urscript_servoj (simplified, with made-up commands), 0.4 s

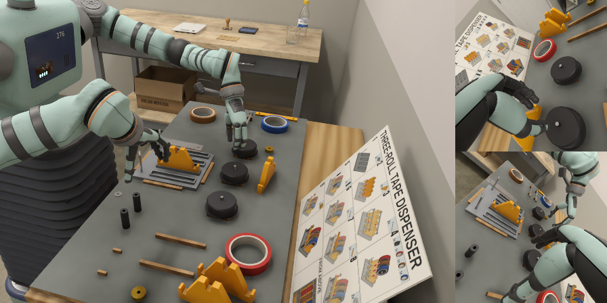R joints 50 70 -28 104 127 -88 -8, 482 -245 190, 0 0 -100, 32 95 0, 81, tips 13 -10 103, 18 89 104, 3 90 105. L joints 74 25 -46 70 85 -79 24, 614 -1 138, -2 0 -100, -67 74 2, 28, tips 13 -19 105, 20 -59 105, 6 -60 106. Torso joints 237. Base. Camera 775 -786 621, -18 82 -54, 97 25 5
right: servoj([0.8670, 1.2139, -0.4895, 1.8159, 2.2121, -1.5274, -0.1355])
right: rq_move(0)
right: set_thumb([0.013, -0.010, 0.103])
right: set_index([0.018, 0.089, 0.104])
right: set_middle([0.003, 0.090, 0.105])
left: servoj([1.2877, 0.4424, -0.7985, 1.2185, 1.4770, -1.3704, 0.4132])
left: rq_move(166)
left: set_thumb([0.013, -0.019, 0.105])
left: set_index([0.020, -0.059, 0.105])
left: set_middle([0.006, -0.060, 0.106])
set_torso([0.237])
set_base([0.000, 0.000, 0.0000])

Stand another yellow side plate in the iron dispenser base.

left: servoj([1.3373, 0.3779, -0.8293, 1.0431, 1.2830, -1.2988, 0.6400])
left: rq_move(167)
left: set_index([0.020, -0.060, 0.105])
left: set_middle([0.006, -0.059, 0.106])
